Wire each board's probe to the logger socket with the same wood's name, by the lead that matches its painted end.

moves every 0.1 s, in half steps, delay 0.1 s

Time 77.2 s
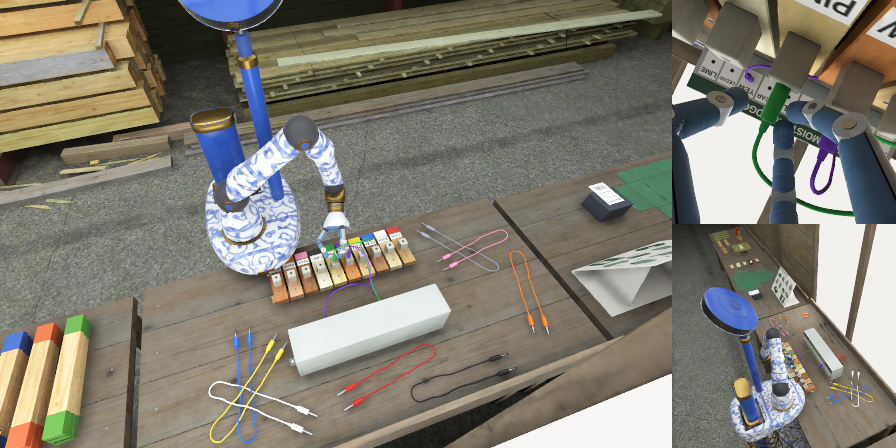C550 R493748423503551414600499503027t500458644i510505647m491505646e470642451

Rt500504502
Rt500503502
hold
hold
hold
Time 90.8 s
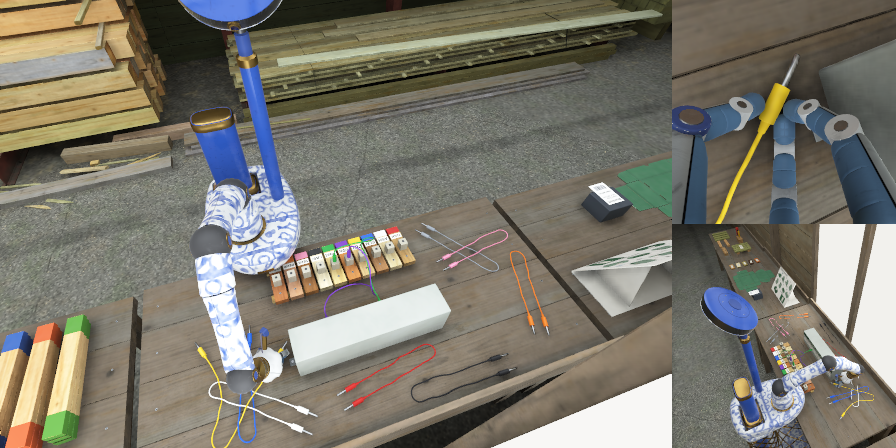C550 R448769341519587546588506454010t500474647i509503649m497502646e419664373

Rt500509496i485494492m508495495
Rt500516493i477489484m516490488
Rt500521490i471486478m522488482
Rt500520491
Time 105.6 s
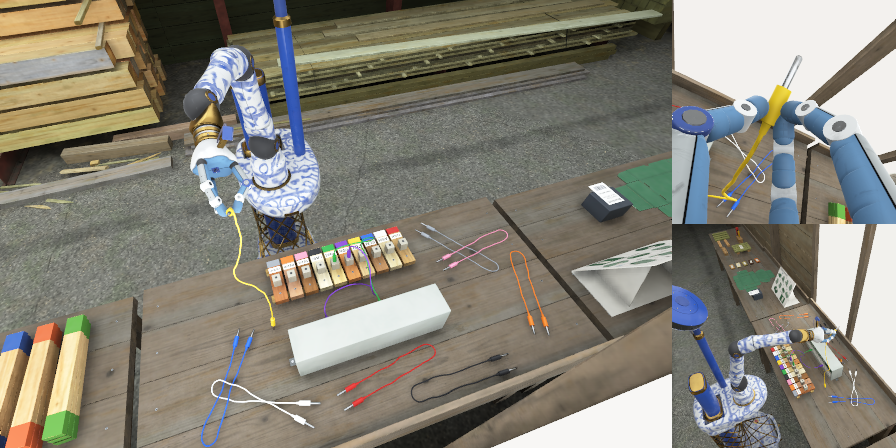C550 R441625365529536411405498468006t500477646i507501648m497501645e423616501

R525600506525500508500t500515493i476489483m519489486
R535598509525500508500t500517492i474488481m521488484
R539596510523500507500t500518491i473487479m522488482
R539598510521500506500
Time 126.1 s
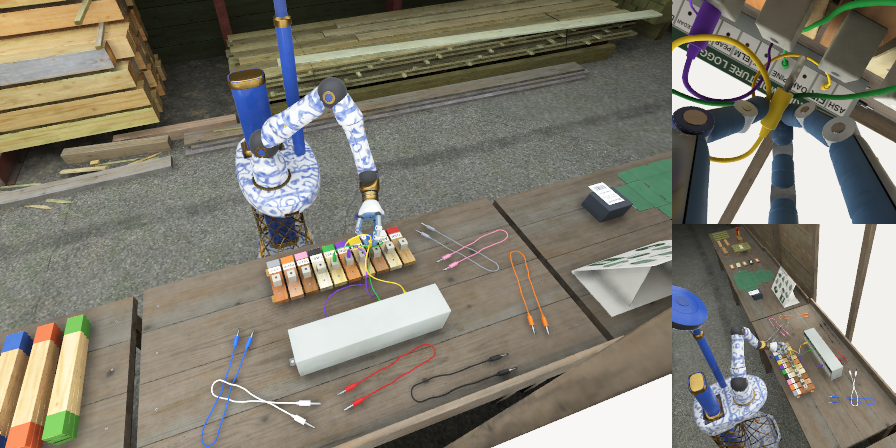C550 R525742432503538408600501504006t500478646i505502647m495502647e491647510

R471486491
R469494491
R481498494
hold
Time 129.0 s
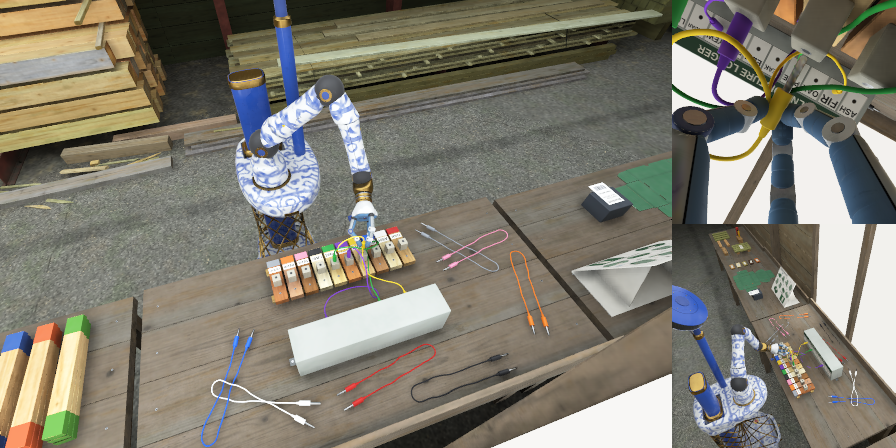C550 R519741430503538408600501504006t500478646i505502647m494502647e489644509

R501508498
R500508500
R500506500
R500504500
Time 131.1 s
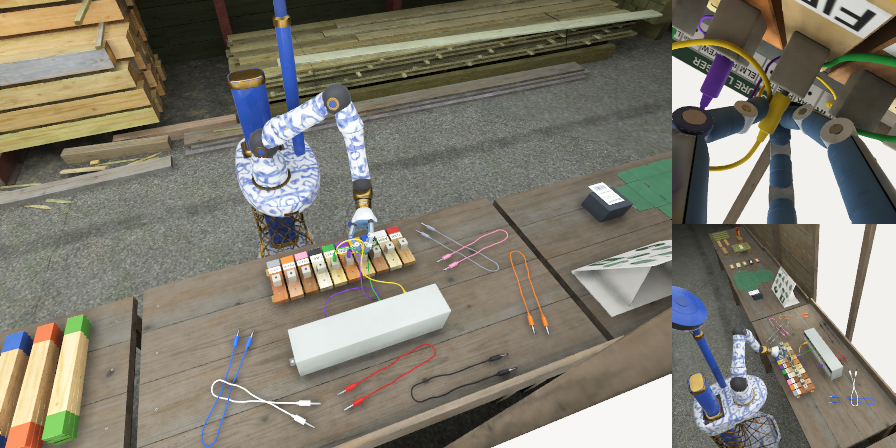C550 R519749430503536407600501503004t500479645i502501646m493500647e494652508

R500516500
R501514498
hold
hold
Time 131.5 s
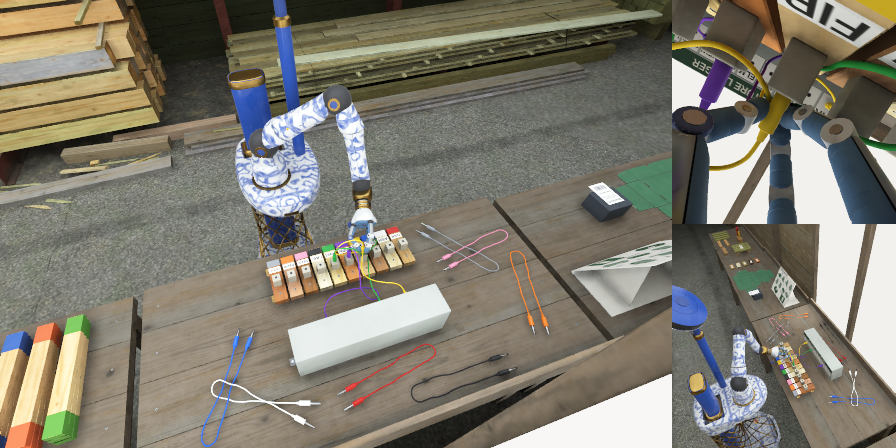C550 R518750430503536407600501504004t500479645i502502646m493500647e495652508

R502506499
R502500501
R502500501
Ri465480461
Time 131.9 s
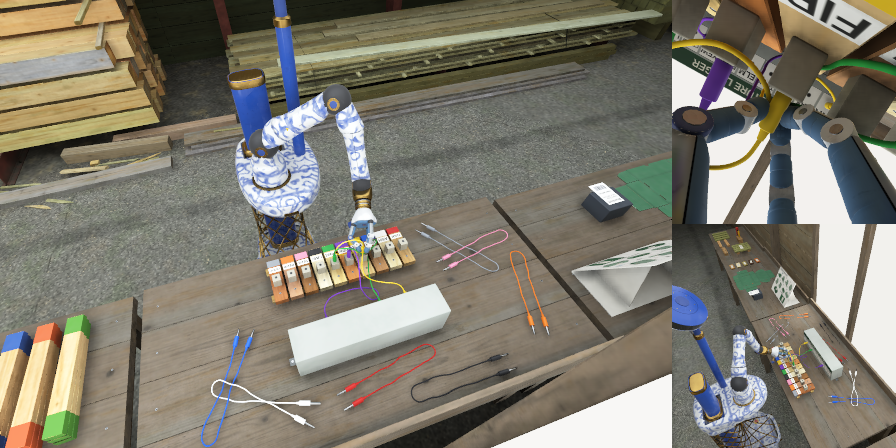C550 R518750430503537407600501503004t500479645i503501646m494500647e494652509

R500500500
hold
Rt500513493i477487479m526488478
Rt500482500i507504501m496506500
Rt500484499
Rt500483498
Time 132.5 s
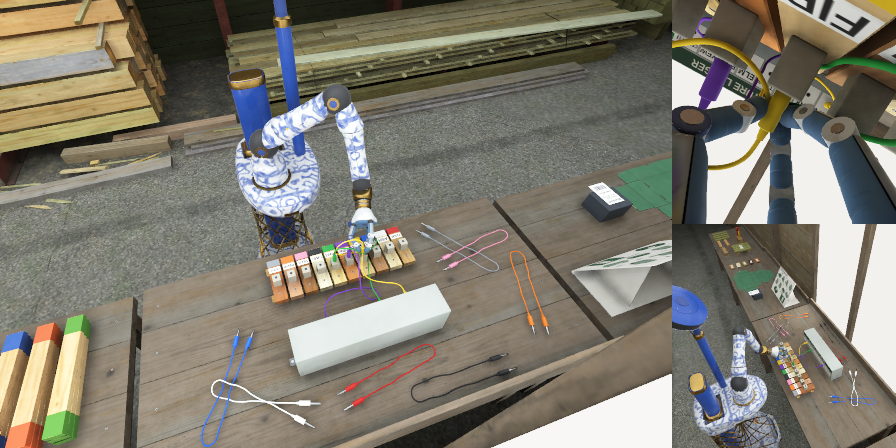C550 R519750430503537407600501504008t500475645i504501646m493500646e494651508

Rt500489500
Rt500497502m499501500
Rt500502502
Rt500503502
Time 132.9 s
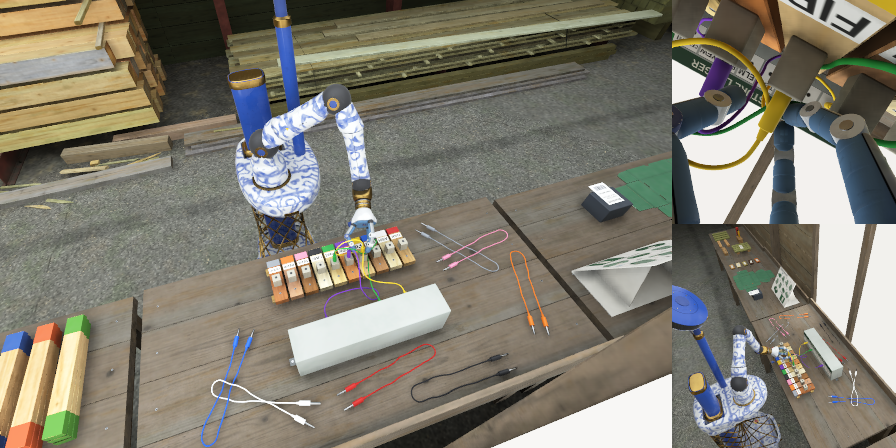C550 R519750430503537407600501504025t500458645i507504646m490506647e494651508

hold
hold
hold
R501490523
R501476551504500499500
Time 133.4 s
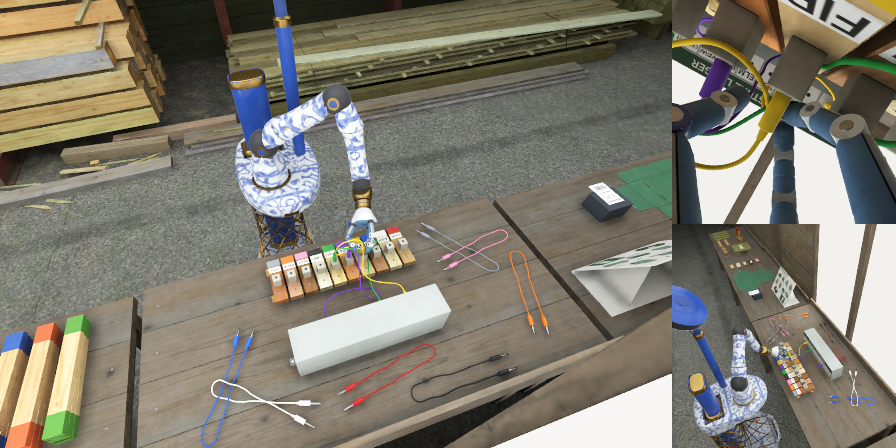C550 R519750430503537407600501504024t500461647i507504646m490506646e494651508

R496456568520502498500
R489444570539506497500
R479444542555510498500
R470448508564512496500
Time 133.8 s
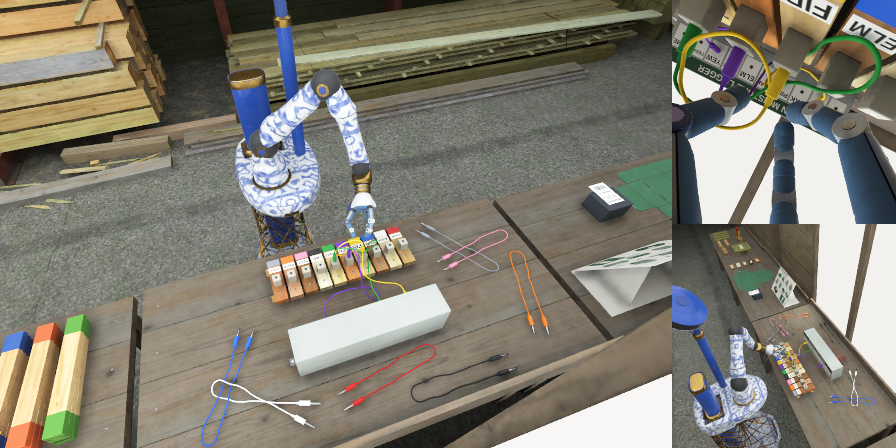C550 R517742443502551414600499502025t500461647i509505647m490506646e483638511

R446456477566510495500
R420462461562508494500
R403468454550506494500
R399476453539506497500
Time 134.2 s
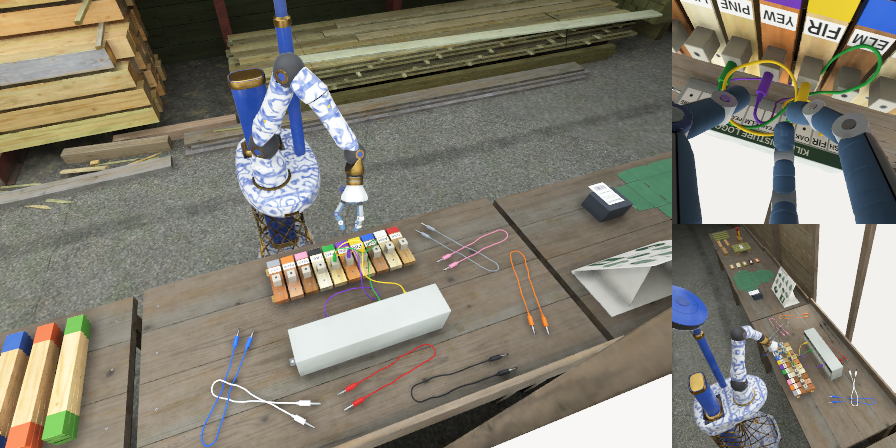C550 R506733442499584446600497494025t500461647i510505647m490506646e457622502

R410484458526504497500
R424490467517502499500
R444494477510502501500
R463496485506502502500
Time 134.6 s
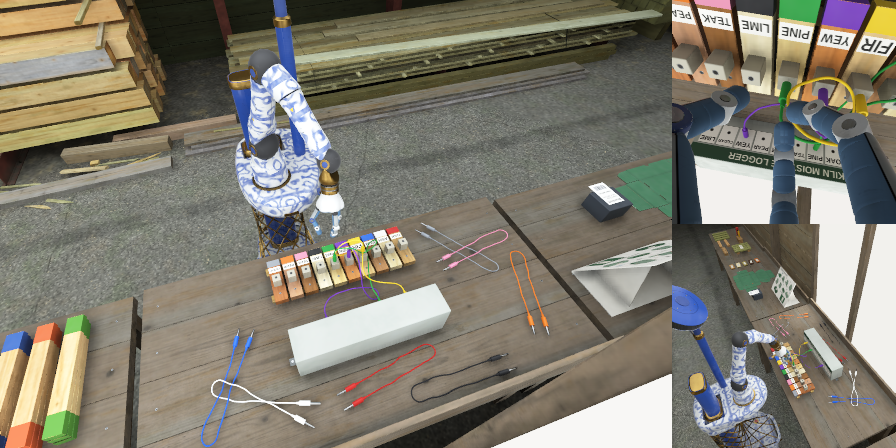C550 R486730433500594465600497491025t500461647i510505647m490506646e442618498

R481498492502500501500
R492500498
hold
hold
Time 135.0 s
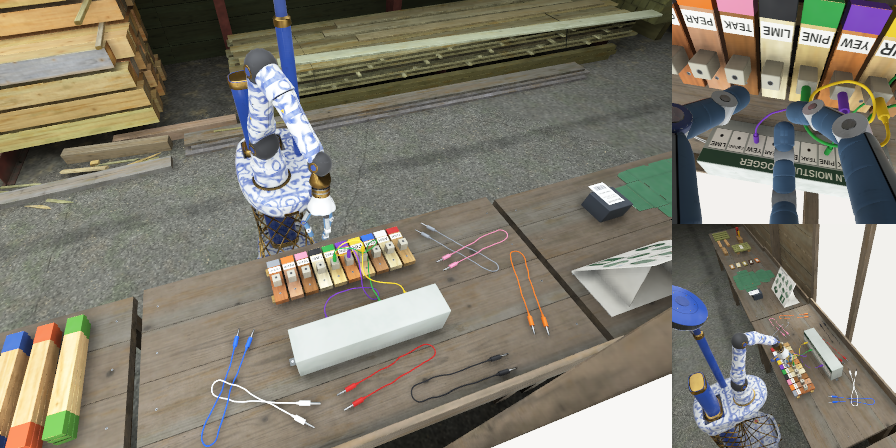C550 R481729431500595467599497490025t500461647i509505647m490506646e440618498

hold
B504498500
B510493500
B517488500
B524484500
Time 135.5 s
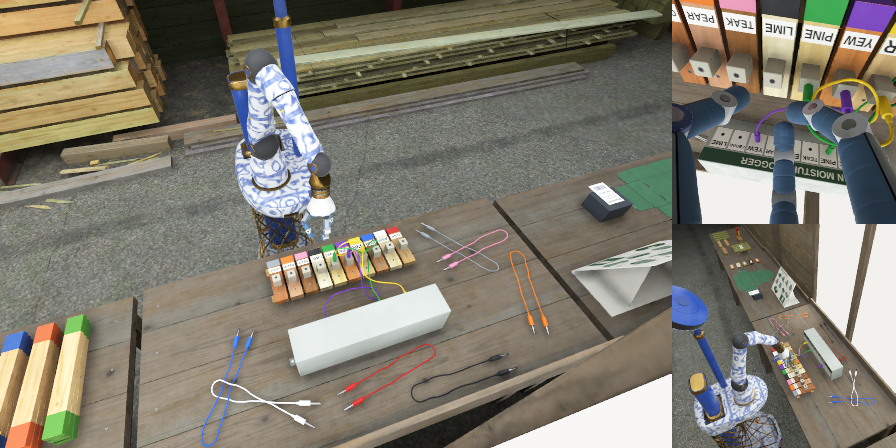C550 R481729429500594467599497490025t500461647i509505647m490506646e440618496

R501500498 B530480499
B534477499
B538475500
B541473500
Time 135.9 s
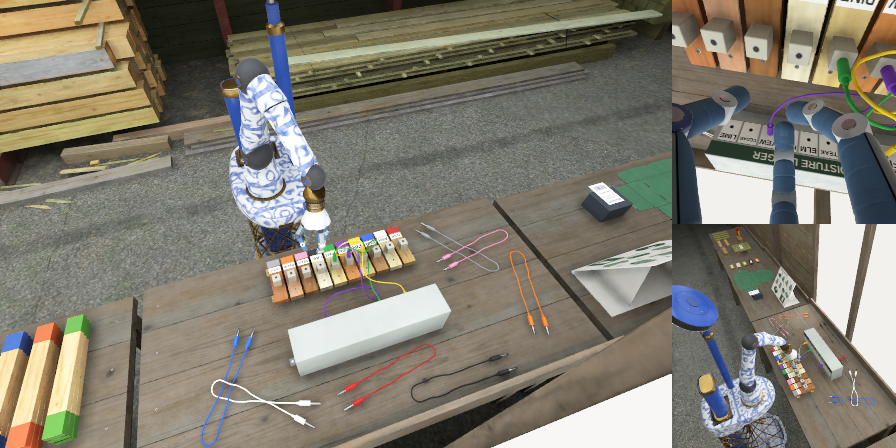C550 R476729414500594467599497490025t500461647i509505647m490506646e435618481

B543471499
B544470499
B544470499
B542472500
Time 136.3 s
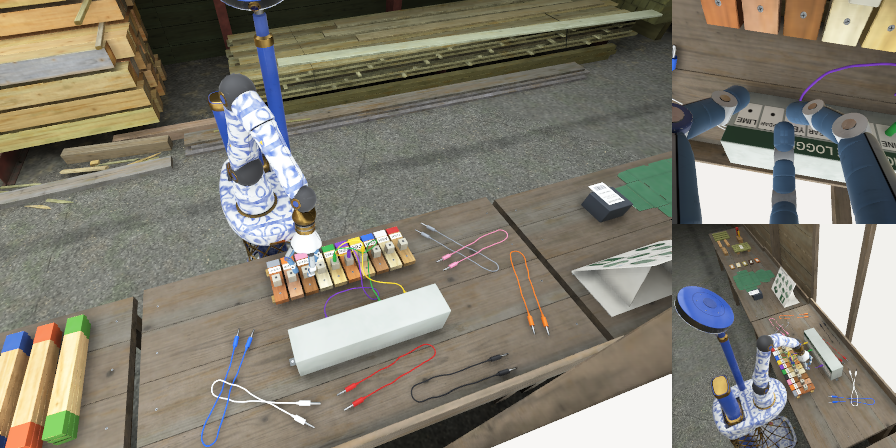C550 R470729393500594467599497490025t500461647i509505647m490506646e429618460

B539474500
B535477499
B530480499
B524484500
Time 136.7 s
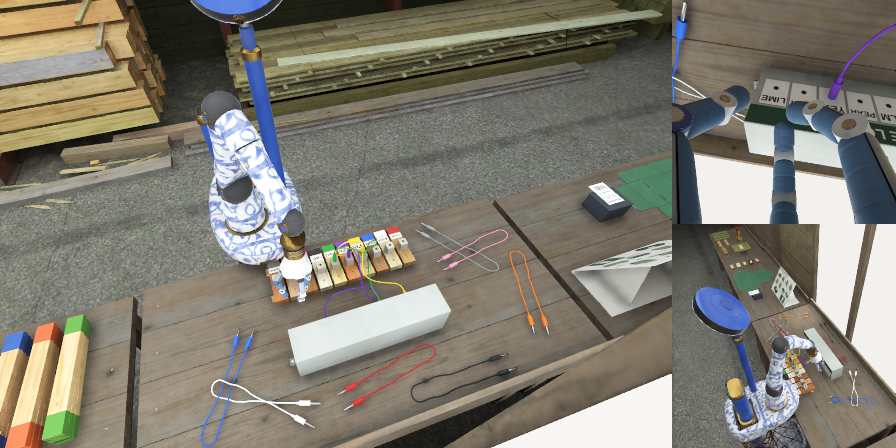C550 R464729372500594467599497490025t500461647i509505647m490506646e423618439

B518488500
B511492500
hold
hold
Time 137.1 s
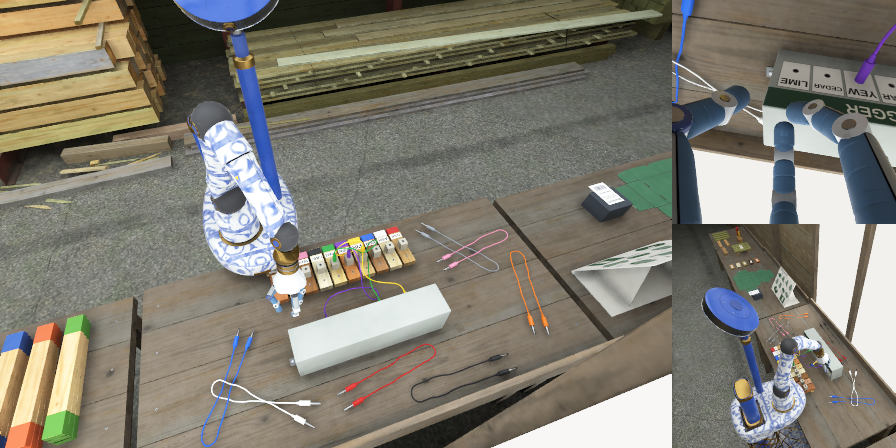C550 R461729362500595467599497490025t500461647i509505647m490506646e420618430

hold
R500500500
hold
hold
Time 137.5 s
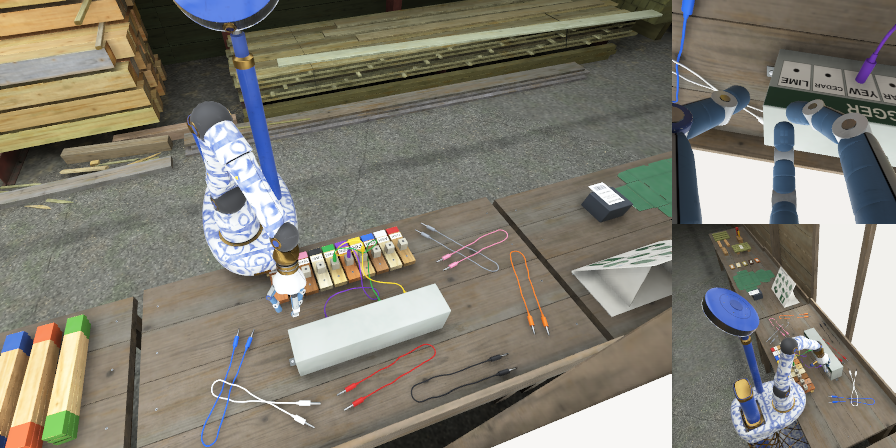C550 R461729363499594467599497490025t500461647i509505647m490506646e420618430

hold
hold
R476502491504500499500
R450504479508502500500
R426508469515502498500
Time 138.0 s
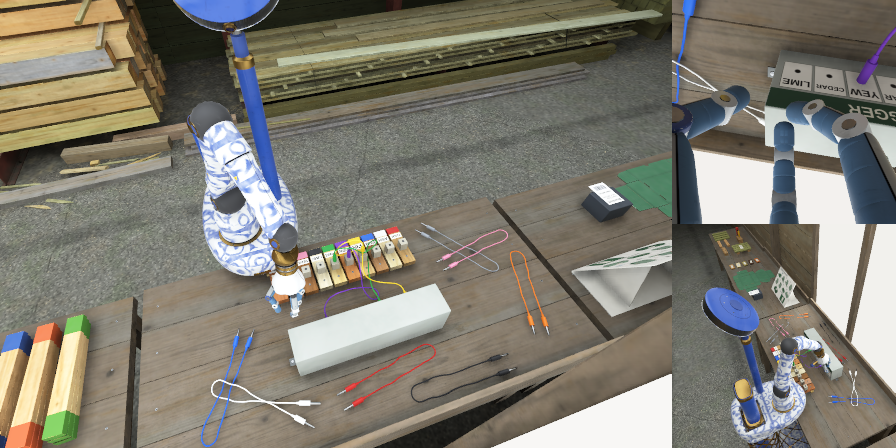C550 R459730362500595468599497490025t500461647i509505647m490506646e419618429

R411514463521502498500
R404520458530504499500
R408528460539506497500
R419542463549506496500
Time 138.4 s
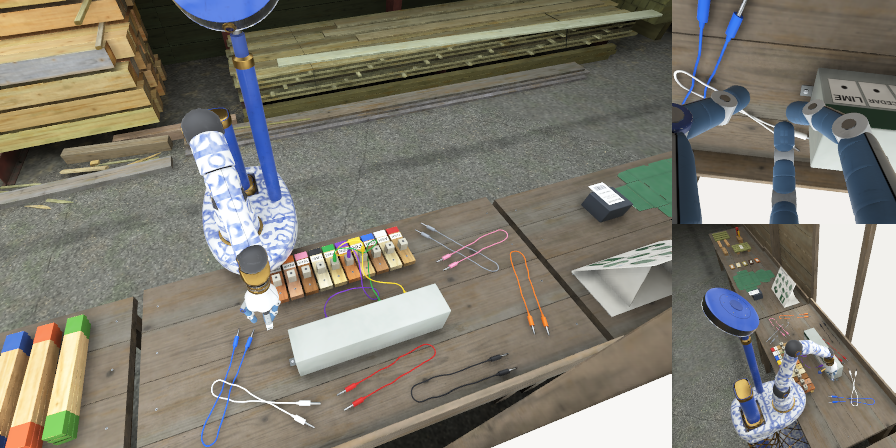C550 R440733354500599484599498487025t500461647i510505647m490506646e416619422

R430554468557506497500
R453566477562508496500
R473574486560508495500
R484574491547506497500
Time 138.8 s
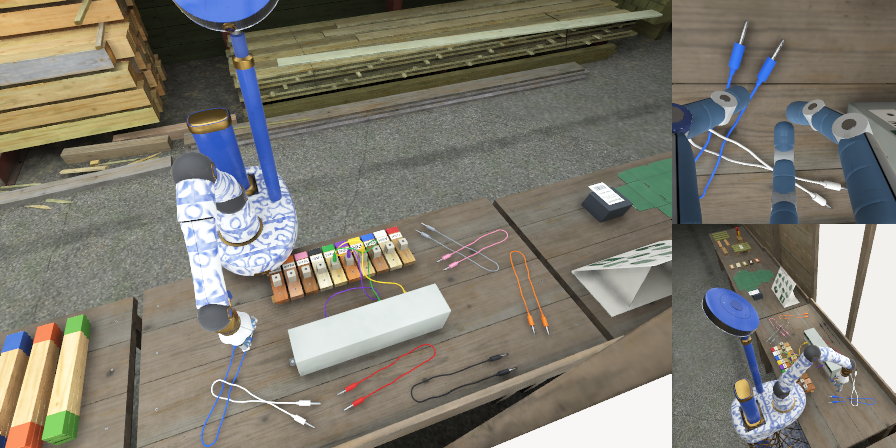C550 R426744349503597526598501482025t500461647i510505647m490506646e413633395

R489566495530504499500
R494550500515502500500
R498534501
R498518499500500500500
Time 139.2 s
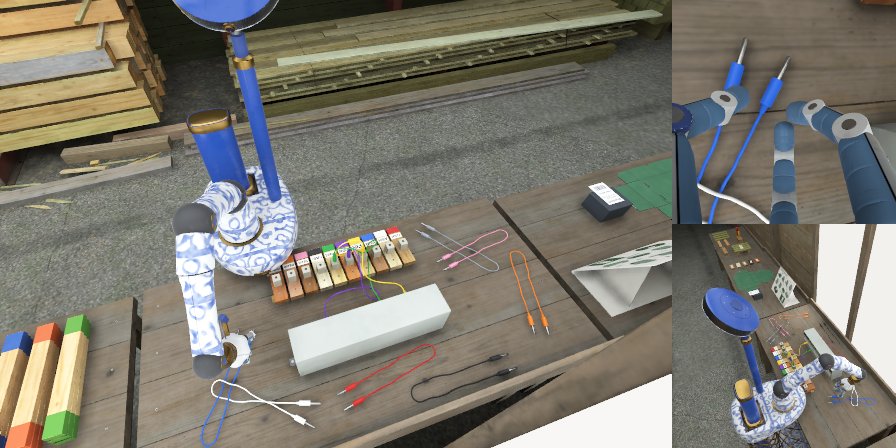C550 R423758348506586550598505479025t500461647i509505647m490506646e412651378

hold
hold
hold
R502518509498502499500t500503500i497498500m502499500
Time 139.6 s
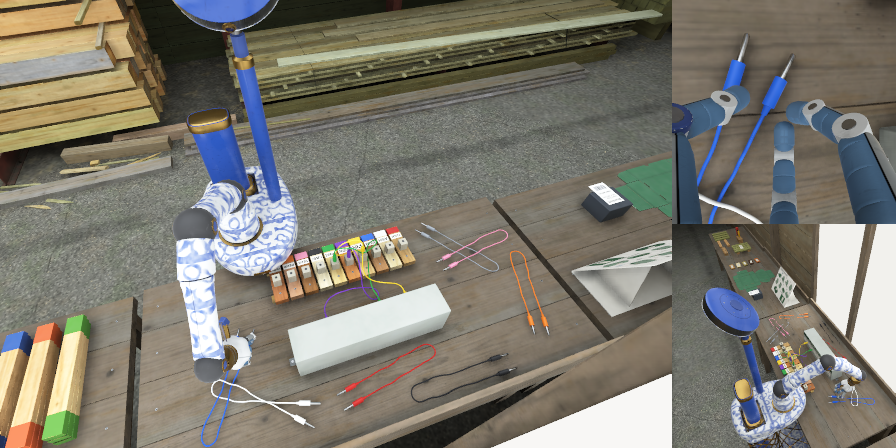C550 R423760348506586550598505479025t500461647i509505647m490506646e412653377

R504536516t500505500i495497500m504498500
R504540516498502501500t500505500
R503534511t500505500i496498500m504497500
R500524506500502500500t500505500m505497500
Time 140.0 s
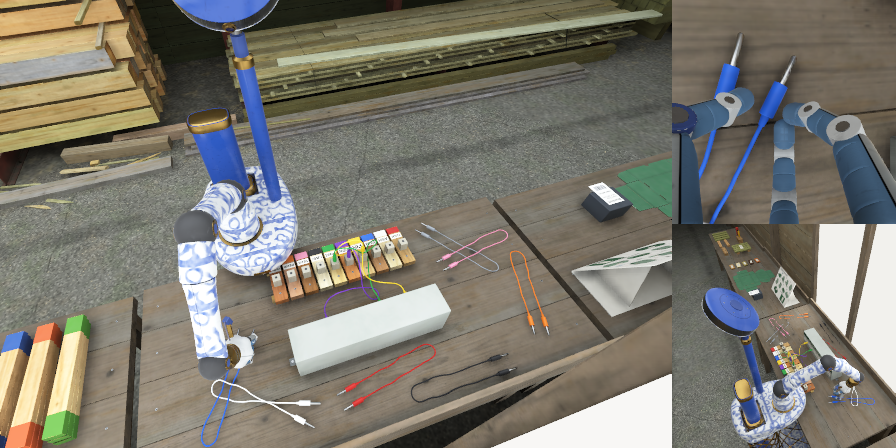C550 R423766350506587549597505478018t500465647i506503647m492505647e412654376

R499516502t500505500
Rt500505500m502499500
Rt500505500i495500498
Rt500506500
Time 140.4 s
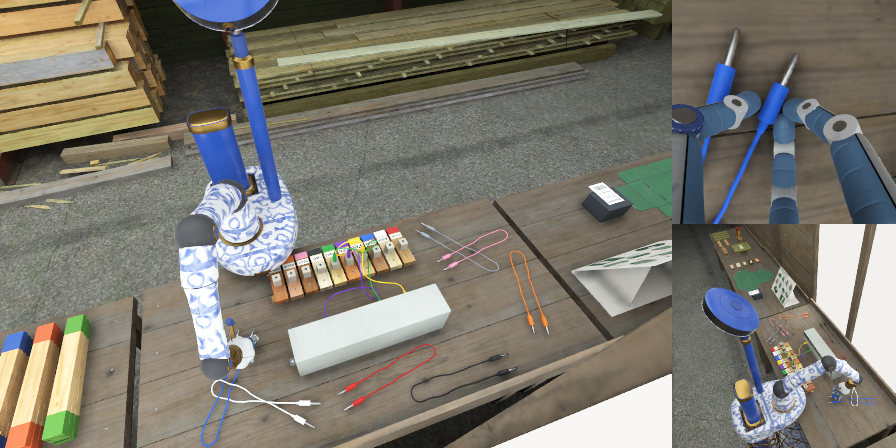C550 R424770351507587549597505477012t500470647i509502649m498502646e412656375

Rt500506500
Rt500506500
Rt500507500
Rt500505499
Rt500509496i485494492m507495495
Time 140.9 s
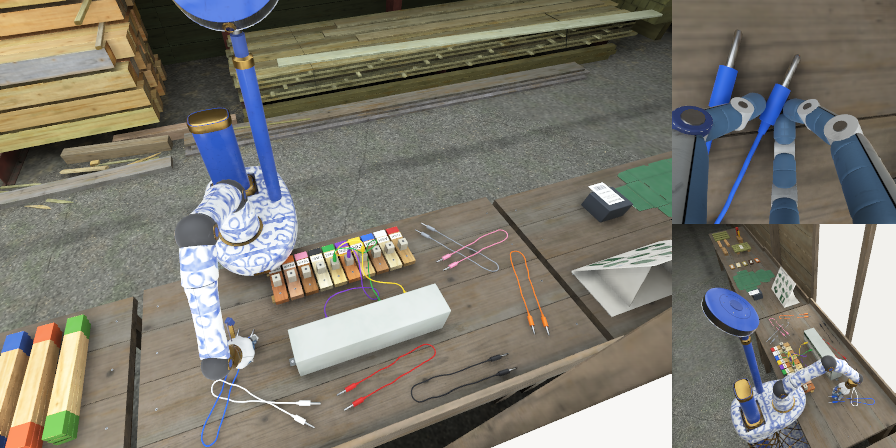C550 R423769351506587549597506477010t500475648i509503649m497502646e412656375

Rt500516492i476489484m516490488
Rt500521489i470485477m522487481
R502502501t500520491
R506480500498506501500m522488483
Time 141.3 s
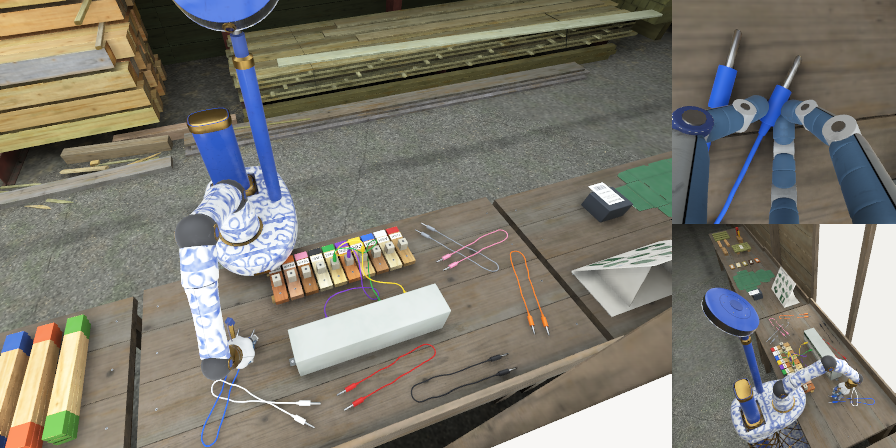C550 R423770351506587549597506477006t500478646i507501648m498501645e412656375

R515456500494516505500
R531434509491530510500t500513494i478490485m515491489
R546424520487544515500
R560426531487550515500
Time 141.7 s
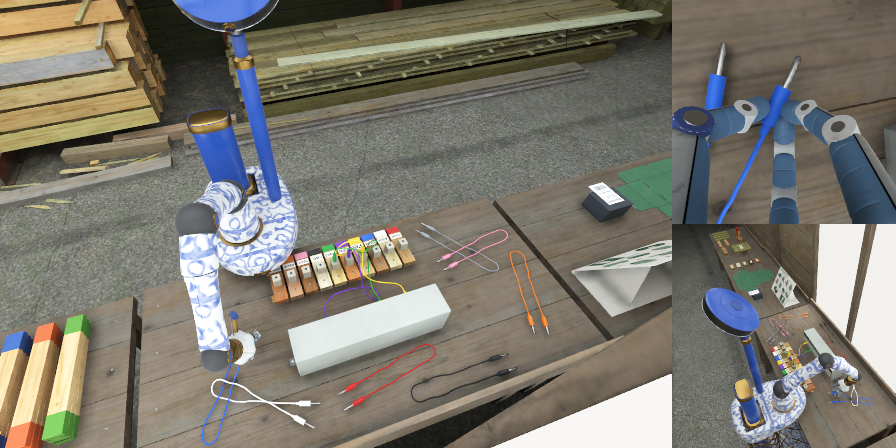C550 R427761351509589544593508465006t500478646i507501648m498502645e414648380

R565432534488552513500t500515494i476489483m518490487
R563444534488552511500t500517493i474488481m520489485
R559456533489552509500t500519491i472487478m522487482
R552466528491554508500
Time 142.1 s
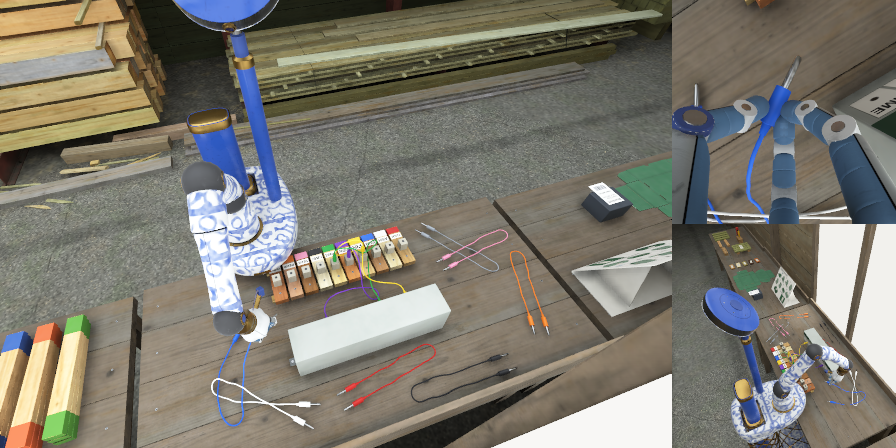C550 R441747358514594530571512431006t500478646i507501648m498501645e419633397

R546476527492554506500t500516493i474488482m519489486
R543486523490554505500t500518492i473487480m521488484
R539492522491554503500t500516493i474488482m519489486
R537496522492554500500t500518492i473487480m521488484
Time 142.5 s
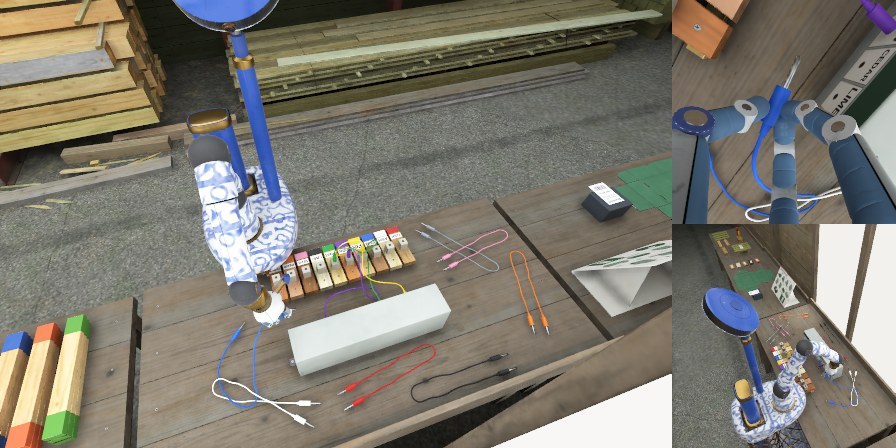C550 R452742364519597516537508407006t500478646i507501648m498502645e422625410

R537498522492554498500t500516492i474488481m519489485
R537500522493556496500t500517491i473487479m521488483
R537500522493556496500t500518491i471487478m522487482
R535500521494554494500
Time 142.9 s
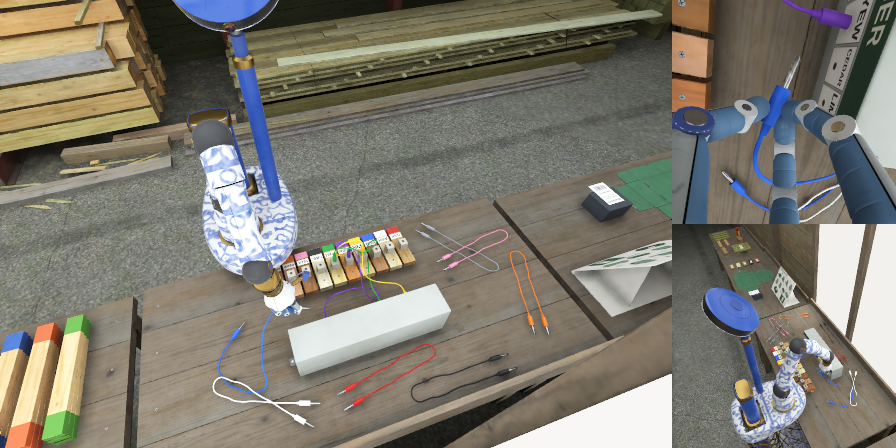C550 R461741369524597499490502400005t500478646i508501648m498502645e423621421

R537500522495554490500
R539500522495554488500
R541500523495554488500
R544504526494552486500
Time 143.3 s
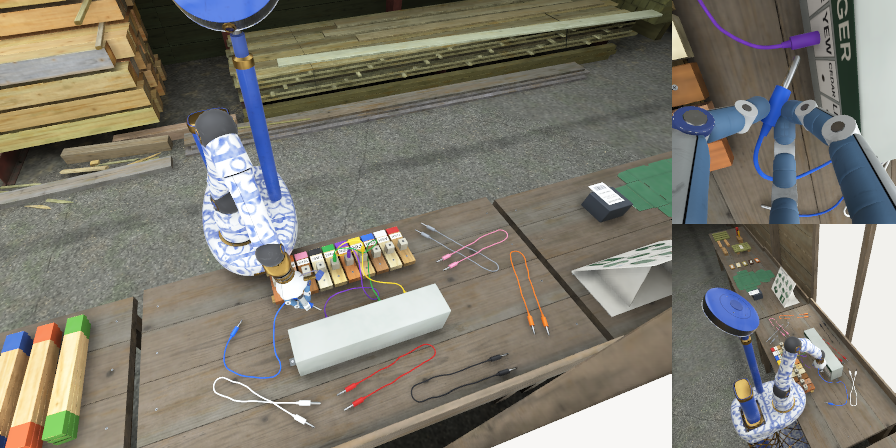C550 R469741373527595487456500410005t500478646i507501648m498502645e424620425

R548510527494552484500
R555518531498552480500
R563524534498552479500
R571534536496550478500
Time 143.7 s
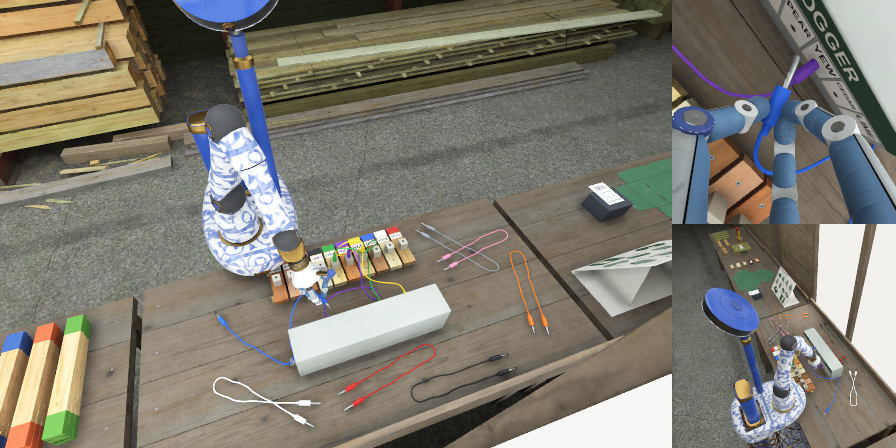C550 R480744379531591473424506435005t500478646i507501648m498502645e429620430

R578542538496546478500
R570546525498536480500
R555546510500522487500
R537538496500508494500
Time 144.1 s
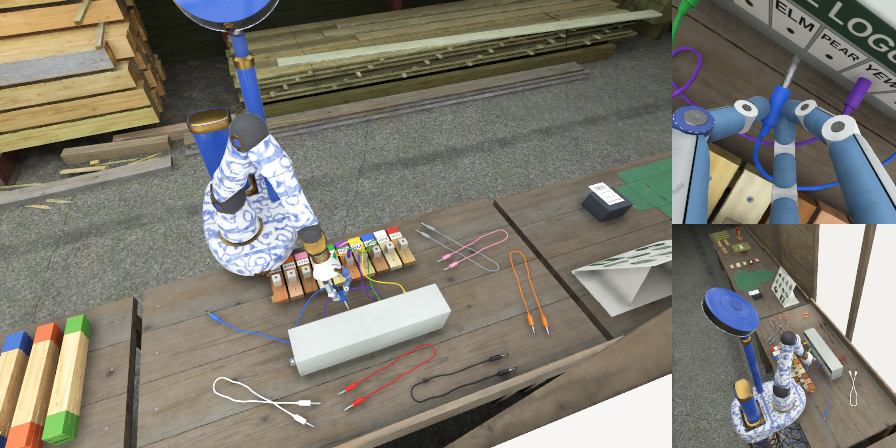C550 R495753385532586460408518464005t500478646i507501648m498502645e443626428

R519528491
R507514492501500498500
Rt500513495i478490485m516490489
Rt500512495m515491489
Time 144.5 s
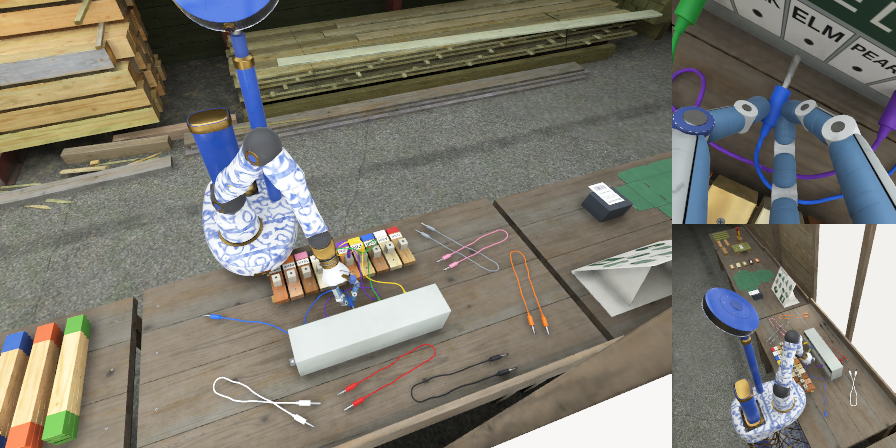C550 R500759384533585459408520468005t500478646i507501648m498502645e449632422

hold
R501498498
R502496492500504500500
R502492488500508500500
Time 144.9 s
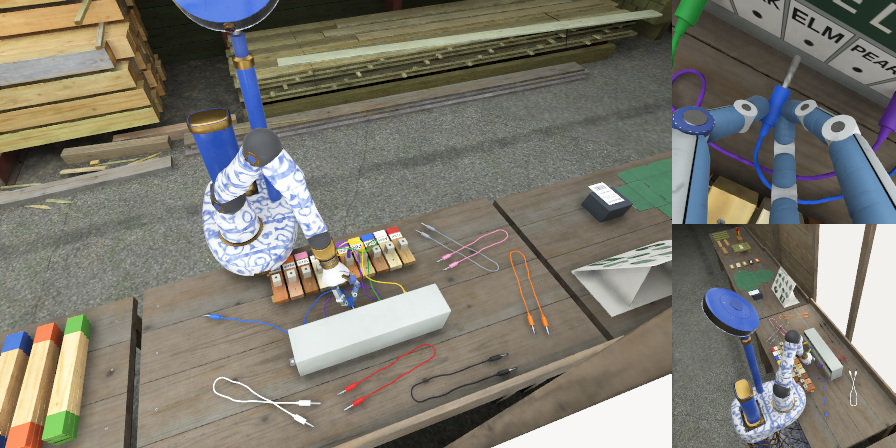C550 R500759384533585459408521468006t500478646i508501648m498502646e449632422

R503494489500506500500
R504496487
R503500489
R502500492
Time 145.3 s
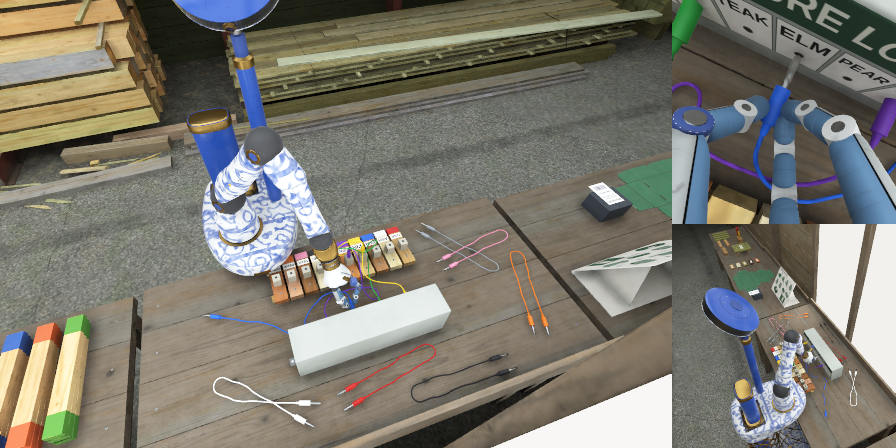C550 R501758381532585458406521471006t500478646i508501648m498502646e450632423

hold
hold
hold
R503500490t500519491i471486477m522487481
